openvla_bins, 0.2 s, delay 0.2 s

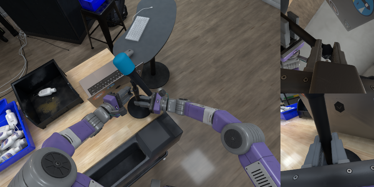R -14 36 861, -95 -12 27, 23 -87 43, 21. L -54 -7 760, 56 -55 62, -22 -82 -53, 24. Camera 1752, -10 -46 -88

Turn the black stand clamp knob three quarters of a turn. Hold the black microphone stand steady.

128 128 128 128 128 128 0 128 129 128 178 113 128 0
